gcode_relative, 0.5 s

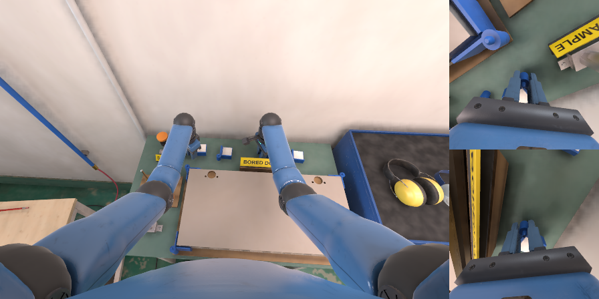R 605 -170 881, 0 0 -100, 92 40 0, 20. L 606 149 878, 0 0 -100, 70 71 0, 20. Base. Head 0 57. Camera 101 0 1703, 54 0 -84, 0 -100 0

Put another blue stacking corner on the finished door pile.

T1 G91 G1 X0.1 Y0.0 Z80.6 A0.0 B0.0 C0.0 S14.7
T2 G91 G1 X0.1 Y0.0 Z82.6 A0.0 B0.0 C0.0 S14.8
